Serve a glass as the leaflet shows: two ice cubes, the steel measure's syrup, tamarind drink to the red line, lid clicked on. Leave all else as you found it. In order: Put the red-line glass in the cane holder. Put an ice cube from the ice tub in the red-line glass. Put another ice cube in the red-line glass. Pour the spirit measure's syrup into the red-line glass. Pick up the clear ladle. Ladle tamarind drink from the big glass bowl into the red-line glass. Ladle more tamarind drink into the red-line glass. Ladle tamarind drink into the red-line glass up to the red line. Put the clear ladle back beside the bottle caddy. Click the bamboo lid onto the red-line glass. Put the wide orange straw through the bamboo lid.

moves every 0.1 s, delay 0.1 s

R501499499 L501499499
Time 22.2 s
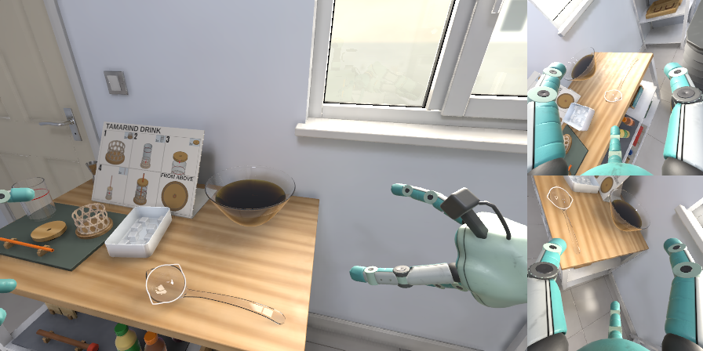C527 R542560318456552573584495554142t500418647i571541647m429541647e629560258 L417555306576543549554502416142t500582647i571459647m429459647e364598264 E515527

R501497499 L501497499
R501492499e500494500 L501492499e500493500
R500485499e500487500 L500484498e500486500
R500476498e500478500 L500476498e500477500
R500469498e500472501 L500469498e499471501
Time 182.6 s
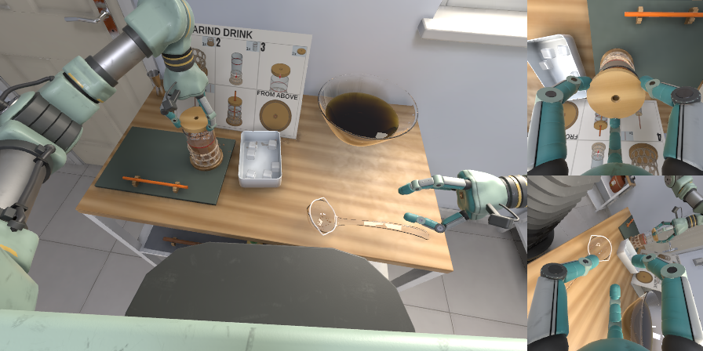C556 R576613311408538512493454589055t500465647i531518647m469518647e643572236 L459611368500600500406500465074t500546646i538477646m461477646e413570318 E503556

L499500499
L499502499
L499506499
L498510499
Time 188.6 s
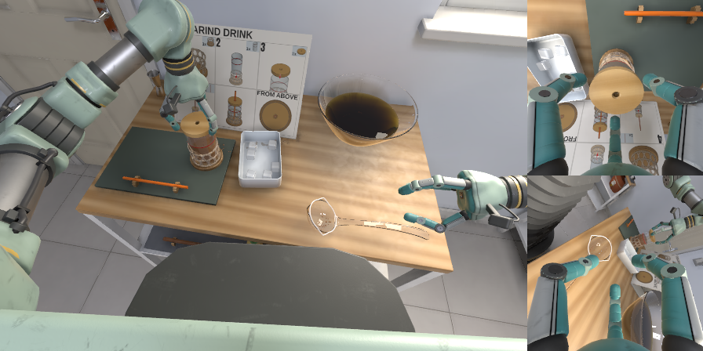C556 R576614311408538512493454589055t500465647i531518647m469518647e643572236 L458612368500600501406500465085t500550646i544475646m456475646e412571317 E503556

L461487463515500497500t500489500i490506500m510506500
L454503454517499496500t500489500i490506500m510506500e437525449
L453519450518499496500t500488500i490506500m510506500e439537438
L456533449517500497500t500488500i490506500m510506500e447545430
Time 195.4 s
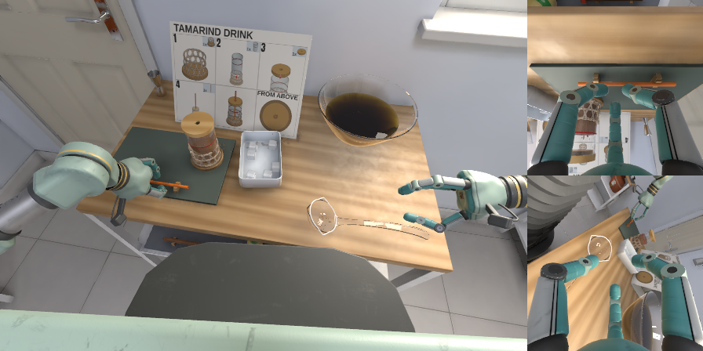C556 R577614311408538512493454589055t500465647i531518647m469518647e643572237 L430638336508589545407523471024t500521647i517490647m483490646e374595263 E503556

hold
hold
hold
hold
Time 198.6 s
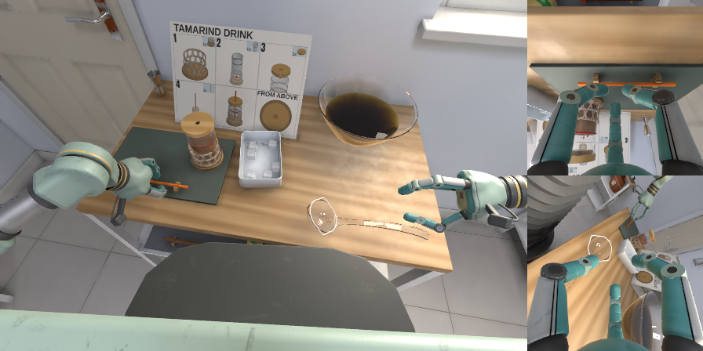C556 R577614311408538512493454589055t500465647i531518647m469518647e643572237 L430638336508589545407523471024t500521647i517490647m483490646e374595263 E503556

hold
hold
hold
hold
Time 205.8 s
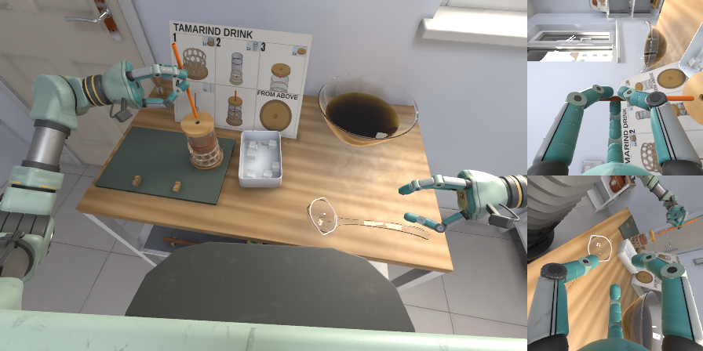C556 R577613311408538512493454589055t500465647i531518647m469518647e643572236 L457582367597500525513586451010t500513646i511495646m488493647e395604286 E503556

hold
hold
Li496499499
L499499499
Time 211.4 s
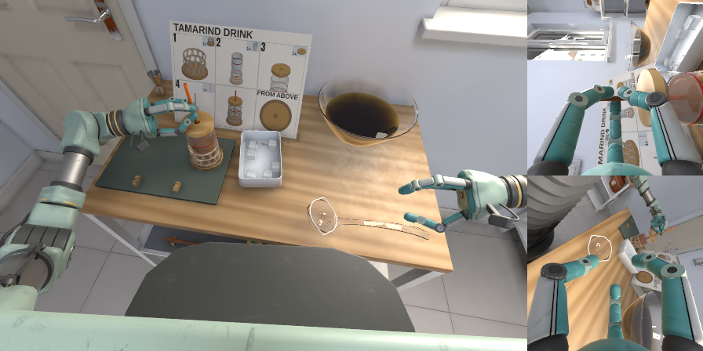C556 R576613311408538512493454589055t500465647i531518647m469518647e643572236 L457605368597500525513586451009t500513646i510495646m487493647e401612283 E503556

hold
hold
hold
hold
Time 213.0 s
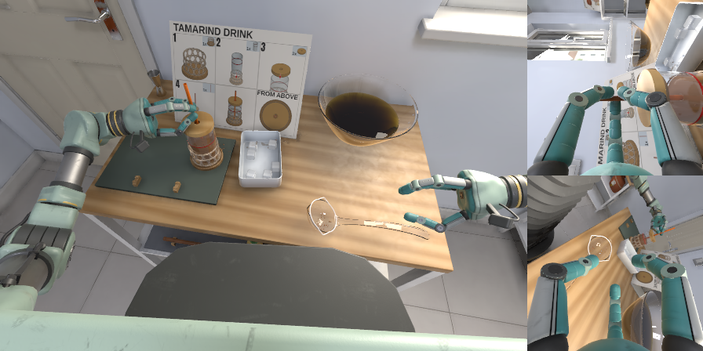C556 R576613311408538512493454589055t500465647i531518647m469518647e643572236 L457605368597500525513586451009t500513646i510495646m487493647e401612283 E503556

hold
hold
hold
hold
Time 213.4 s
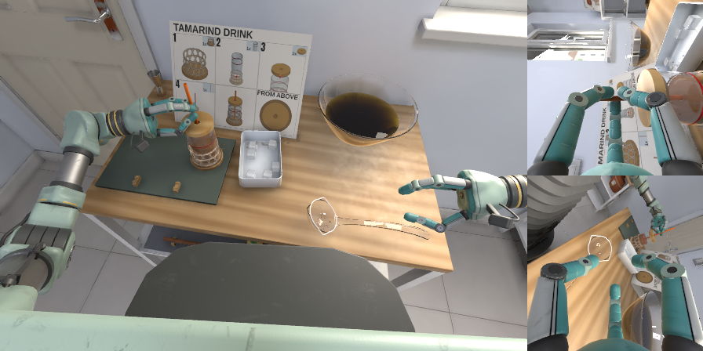C556 R576613311408538512493454589055t500465647i531518647m469518647e643572236 L457605368597500525513586451009t500513646i510495646m487493647e401612283 E503556

hold
hold
hold
hold
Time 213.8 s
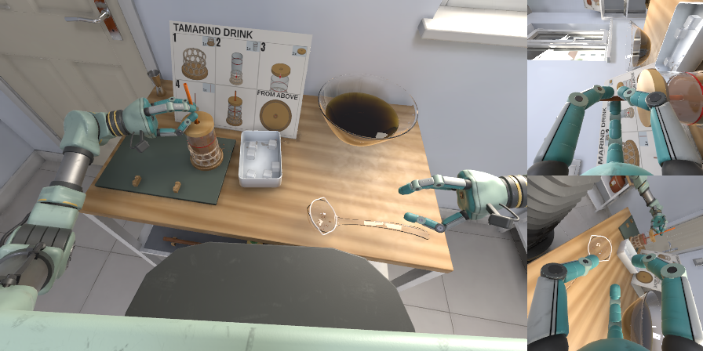C556 R576613311408538512493454589055t500465647i531518647m469518647e643572236 L457605368597500525513586451009t500513646i510495646m487493647e401612283 E503556

hold
hold
hold
Lt500500499i499499499m503501498
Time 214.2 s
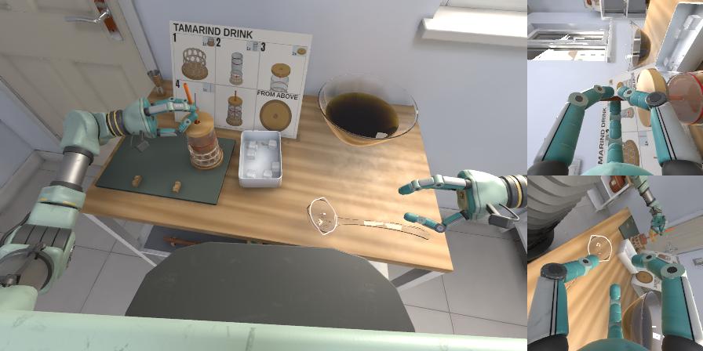C556 R576613311408538512493454589055t500465647i531518647m469518647e643572236 L457605368597500525513586451009t500513646i510495646m487493647e401612283 E503556

Lt500503500i503497500m499499499
Lt500506500i506495500m496497499
Lt500506501i507495501m496497500
Lt500506501
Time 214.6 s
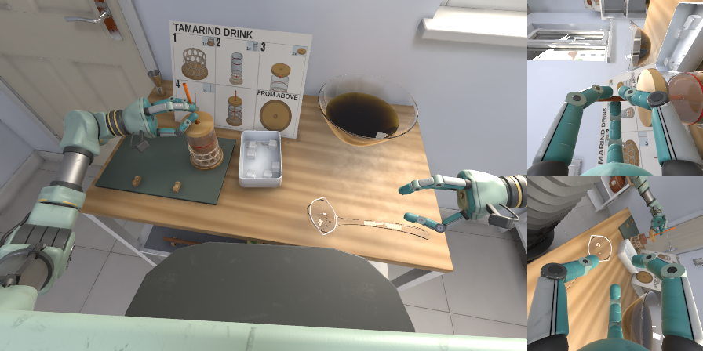C556 R576613311408538512493454589055t500465647i531518647m469518647e643572236 L457604368597500525513586451014t500515646i512493646m486492646e401611283 E503556

Lt500505501
L497500498i501500500
L493499497
L483497494t500503501
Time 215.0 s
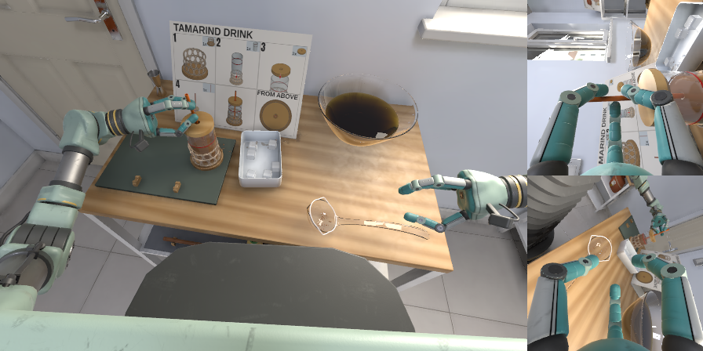C556 R577613311408538512493454589055t500465647i531518647m469518647e643572237 L457604368597500525513586451023t500519646i517490647m483490647e401611283 E503556

L471493491t500505500i502499500m498499500
L458488488t500510500i509494500m490495500
L449483485t500511500i511493500m489494500
L444479484e477485491
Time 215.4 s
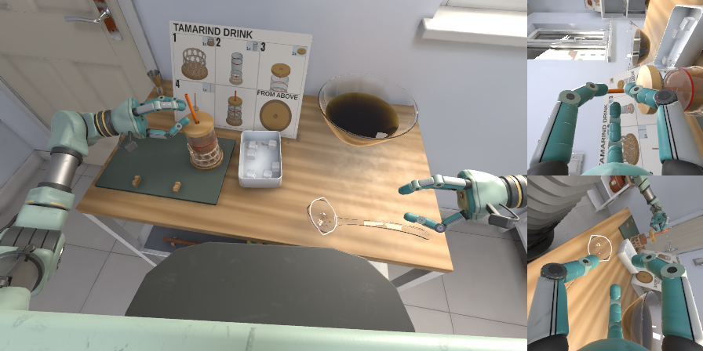C556 R576613311408538512493454589055t500465647i531518647m469518647e643572236 L450603366597500526513586450031t500525647i520489647m481489647e396610280 E503556

L444478483m495497500e479485492
L453481486e485488495
L466486490e490491498
L481491494
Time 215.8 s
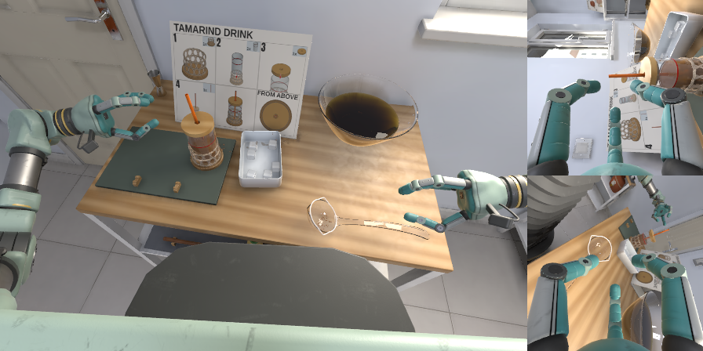C556 R577613311408538512493454589055t500465647i531518647m469518647e643572237 L433597361597500526514586450049t500533647i528484647m472484647e389605277 E503556

hold
L497497498
hold
hold
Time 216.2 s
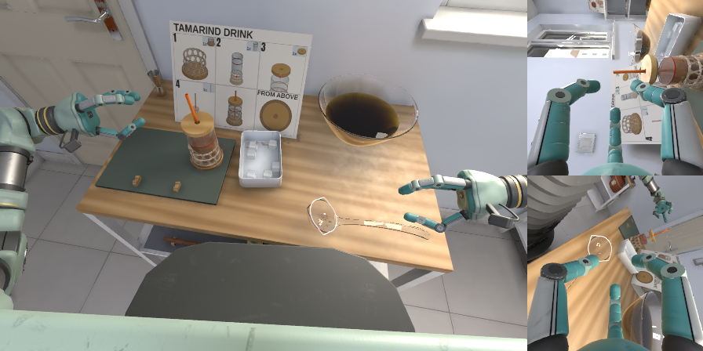C556 R577613311408538512493454589055t500465647i531518647m469518647e643572237 L428595360597500525513586451050t500533647i528483647m471484647e388604277 E503556

hold
hold
hold
hold
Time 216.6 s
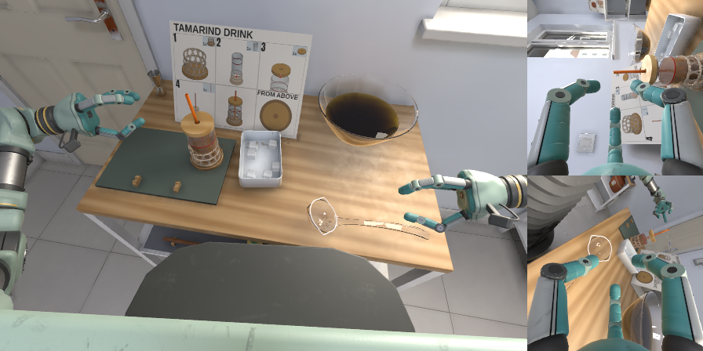C556 R577613311408538512493454589055t500465647i531518647m469518647e643572237 L428595360597499525513586451050t500533647i528483647m471484647e388604277 E503556

hold
hold
hold
hold
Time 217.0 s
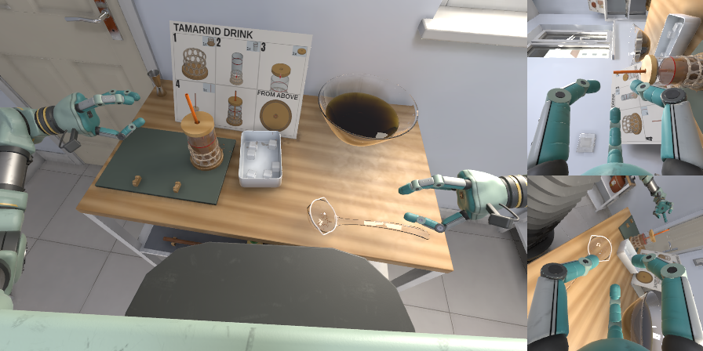C556 R577613311408538512493454589055t500465647i531518647m469518647e643572237 L428595360597500525513586451050t500533647i528483647m471484647e388604277 E503556

hold
hold
hold
hold
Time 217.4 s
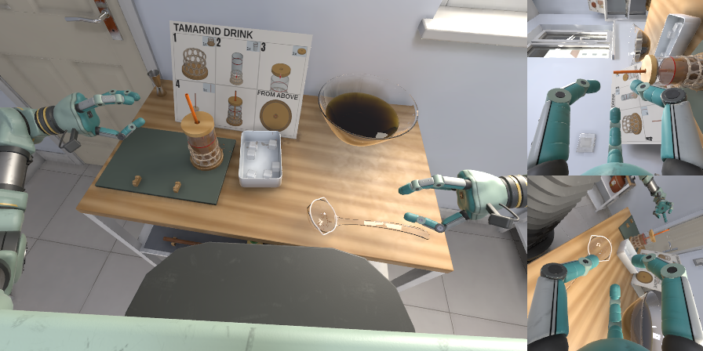C556 R577613311408538512493454589055t500465647i531518647m469518647e643572237 L428595360597500525513586451050t500533647i528483647m471484647e388604277 E503556

hold
hold
hold
hold
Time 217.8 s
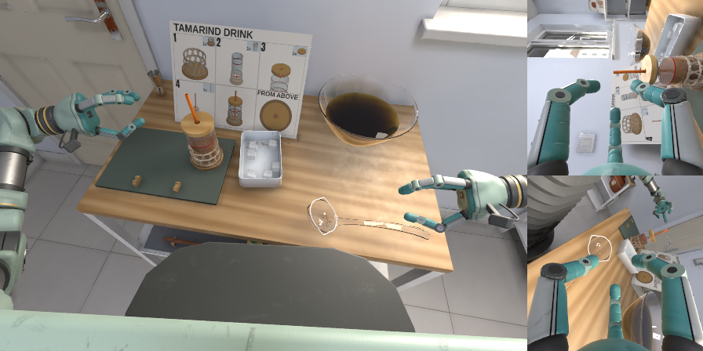C556 R577613311408538512493454589055t500465647i531518647m469518647e643572237 L428595360597500525513586451050t500533647i528483647m471484647e388604277 E503556

hold
hold
hold
hold
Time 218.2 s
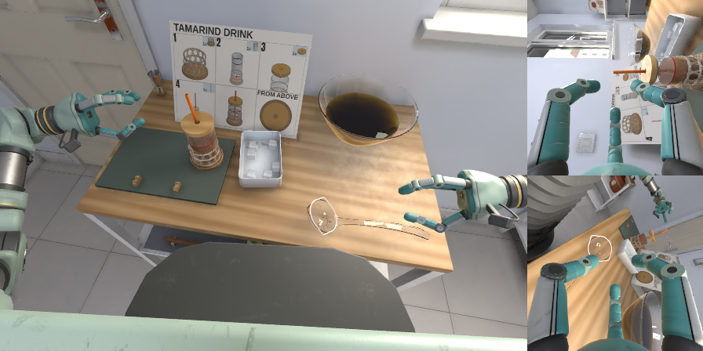C556 R577613311408538512493454589055t500465647i531518647m469518647e643572237 L428595360597500525513586451050t500533647i528483647m471484647e388604277 E503556

hold
hold
hold
hold
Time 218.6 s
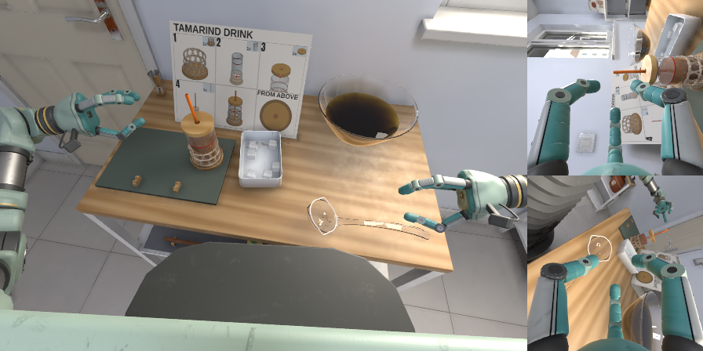C556 R577613311408538512493454589055t500465647i531518647m469518647e643572237 L428595360597500525513586451050t500533647i528483647m471484647e388604277 E503556

hold
hold
hold
hold
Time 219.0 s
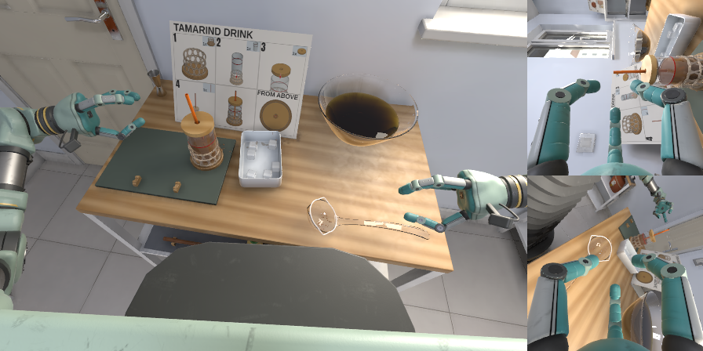C556 R577613311408538512493454589055t500465647i531518647m469518647e643572237 L428595360597500525513586451050t500533647i528483647m471484647e388604277 E503556

hold
hold
hold
hold
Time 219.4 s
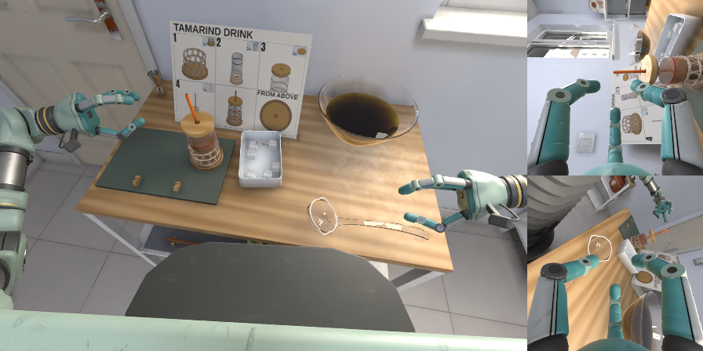C556 R577613311408538512493454589055t500465647i531518647m469518647e643572237 L428595360597500525513586451050t500533647i528483647m471484647e388604277 E503556

hold
hold
hold
hold
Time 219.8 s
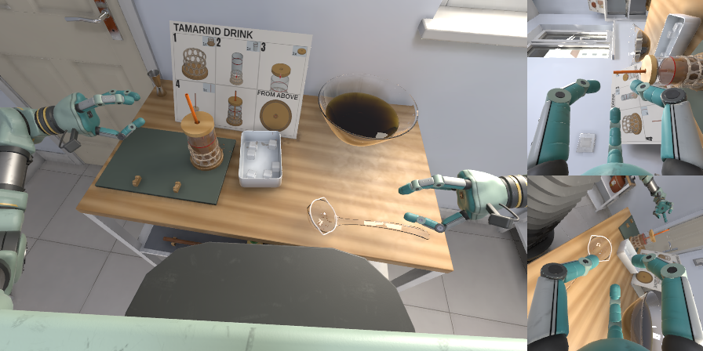C556 R577613311408538512493454589055t500465647i531518647m469518647e643572237 L428595360597500525513586451050t500533647i528483647m471484647e388604277 E503556

hold
hold
hold
hold
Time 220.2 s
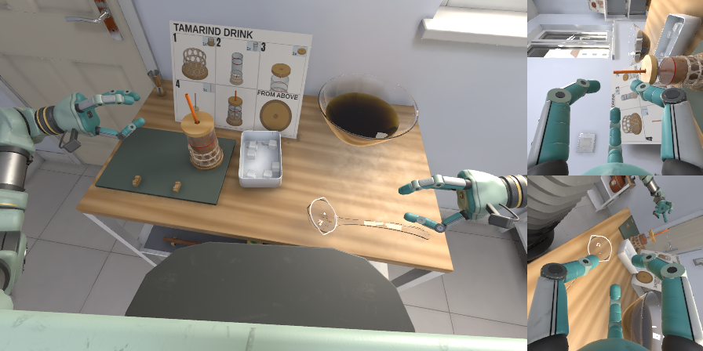C556 R577613311408538512493454589055t500465647i531518647m469518647e643572237 L428595360597500525513586451050t500533647i528483647m471484647e388604277 E503556

hold
hold
hold
hold
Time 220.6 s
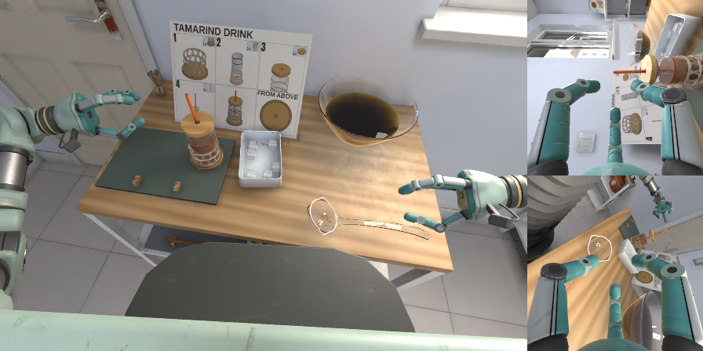C556 R577613311408538512493454589055t500465647i531518647m469518647e643572237 L428595360597500525513586451050t500533647i528483647m471484647e388604277 E503556

hold
hold
hold
hold
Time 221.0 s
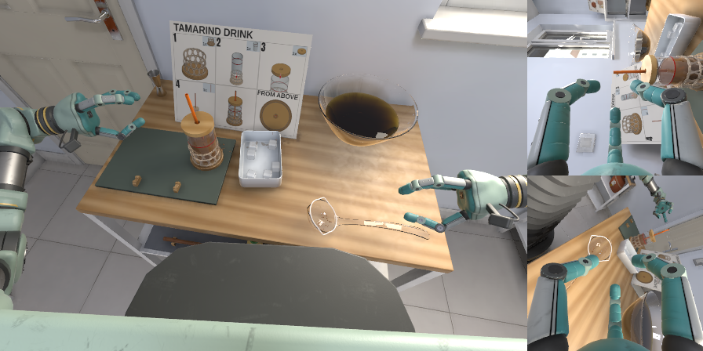C556 R577613311408538512493454589055t500465647i531518647m469518647e643572237 L428595360597500525513586451050t500533647i528483647m471484647e388604277 E503556

hold
hold
hold
hold
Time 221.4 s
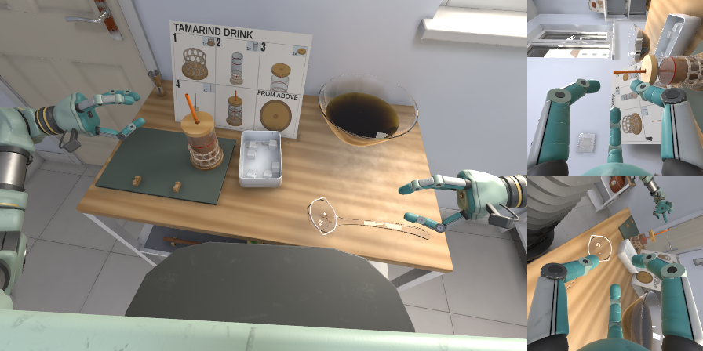C556 R577613311408538512493454589055t500465647i531518647m469518647e643572237 L428595360597500525513586451050t500533647i528483647m471484647e388604277 E503556

hold
hold
hold
hold
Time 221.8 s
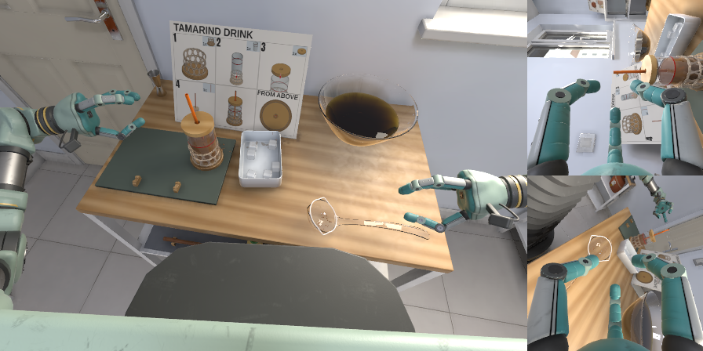C556 R577613311408538512493454589055t500465647i531518647m469518647e643572237 L428595360597500525513586451050t500533647i528483647m471484647e388604277 E503556

hold
hold
hold
hold
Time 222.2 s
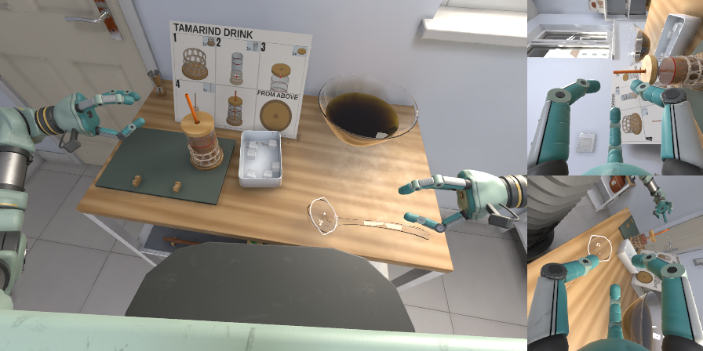C556 R577613311408538512493454589055t500465647i531518647m469518647e643572237 L428595360597500525513586451050t500533647i528483647m471484647e388604277 E503556

hold
hold
hold
hold
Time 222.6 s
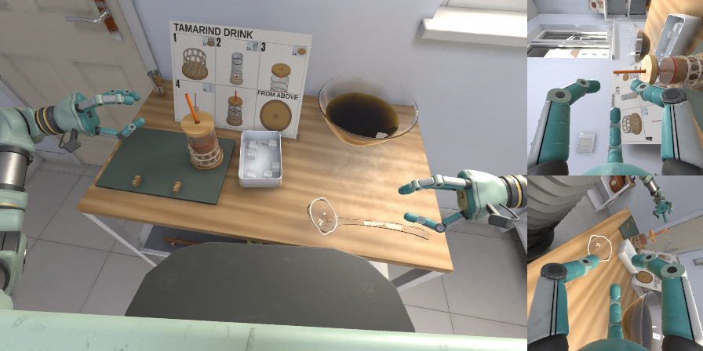C556 R577613311408538512493454589055t500465647i531518647m469518647e643572237 L428595360597500525513586451050t500533647i528483647m471484647e388604277 E503556

hold
hold
hold
hold
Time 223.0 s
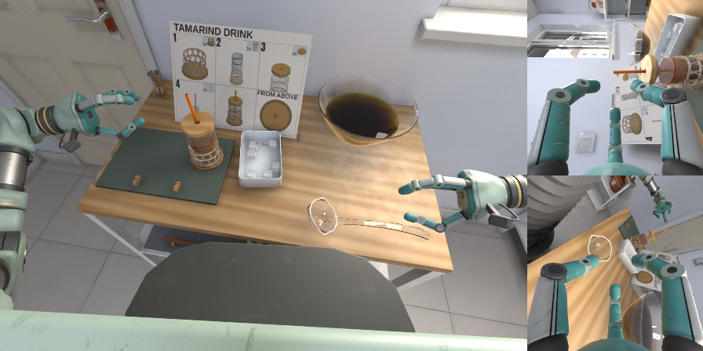C556 R577613311408538512493454589055t500465647i531518647m469518647e643572237 L428595360597500525513586451050t500533647i528483647m471484647e388604277 E503556

hold
hold
hold
hold
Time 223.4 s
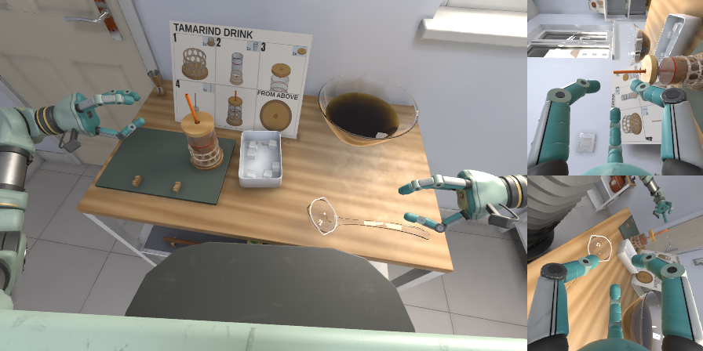C556 R577613311408538512493454589055t500465647i531518647m469518647e643572237 L428595360597500525513586451050t500533647i528483647m471484647e388604277 E503556

hold
hold
hold
hold
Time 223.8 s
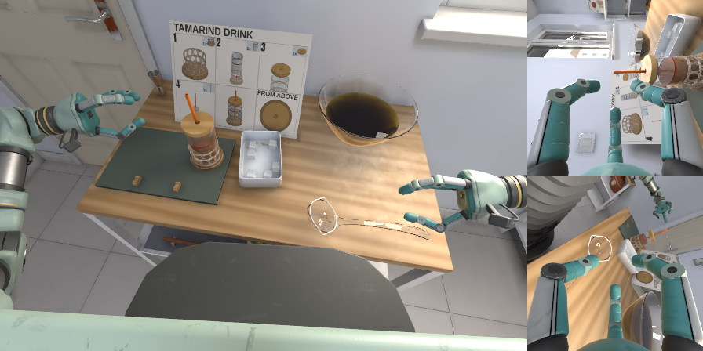C556 R577613311408538512493454589055t500465647i531518647m469518647e643572237 L428595360597500525513586451050t500533647i528483647m471484647e388604277 E503556

hold
hold
hold
hold
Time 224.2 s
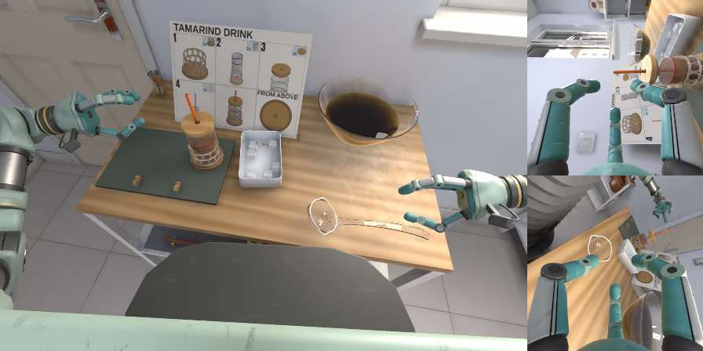C556 R577613311408538512493454589055t500465647i531518647m469518647e643572237 L428595360597500525513586451050t500533647i528483647m471484647e388604277 E503556

hold
hold
hold
hold
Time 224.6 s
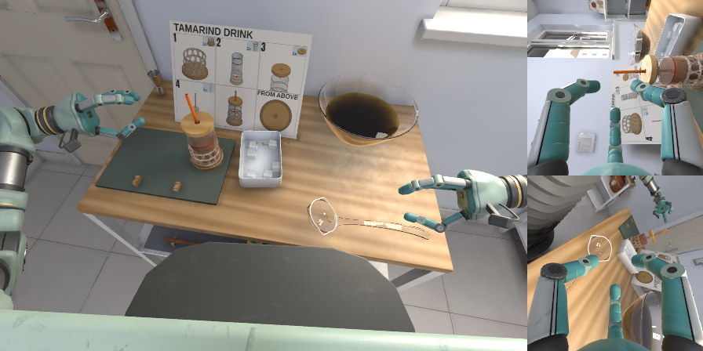C556 R577613311408538512493454589055t500465647i531518647m469518647e643572237 L428595360597500525513586451050t500533647i528483647m471484647e388604277 E503556

hold
hold
hold
hold
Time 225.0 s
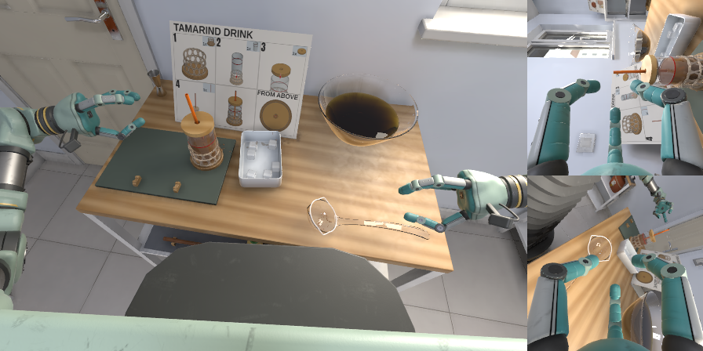C556 R577613311408538512493454589055t500465647i531518647m469518647e643572237 L428595360597500525513586451050t500533647i528483647m471484647e388604277 E503556

hold
hold
hold
hold
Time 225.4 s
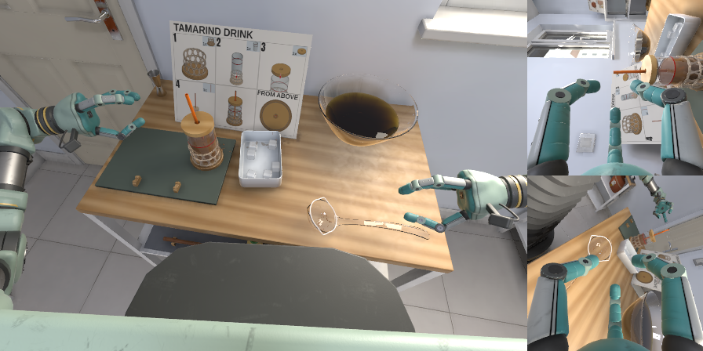C556 R577613311408538512493454589055t500465647i531518647m469518647e643572237 L428595360597500525513586451050t500533647i528483647m471484647e388604277 E503556

hold
hold
hold
hold
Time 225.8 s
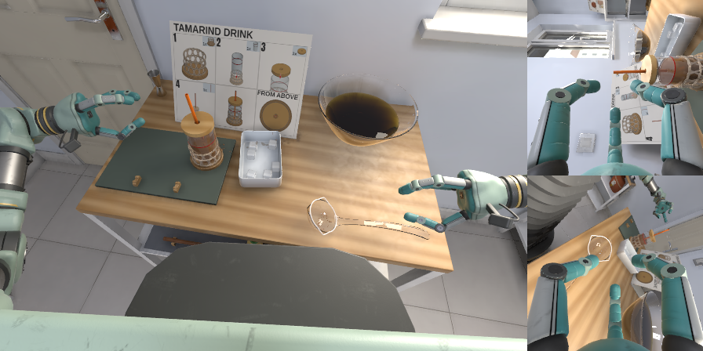C556 R577613311408538512493454589055t500465647i531518647m469518647e643572237 L428595360597500525513586451050t500533647i528483647m471484647e388604277 E503556

done
